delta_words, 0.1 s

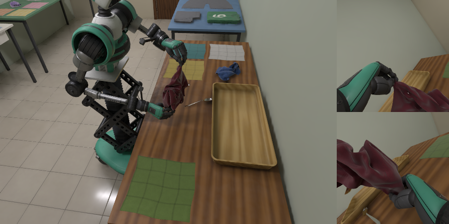R -2 813 961, 85 26 46, 48 0 -88, 0, tips 18 49 120, 25 57 126, 5 54 123, -12 51 122, -27 53 109. L 38 553 985, 40 83 -38, -60 55 58, 0, tips 15 -59 116, 25 -59 126, 4 -53 124, -12 -49 121, -27 -51 110. Base. Camera 1680, -2 66 75, 100 3 0

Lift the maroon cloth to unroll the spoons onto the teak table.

R right 0t501518490i496482492m500497498r500500500l500500500 L right 0t504485490i494523490m501508496r500500500l500500500
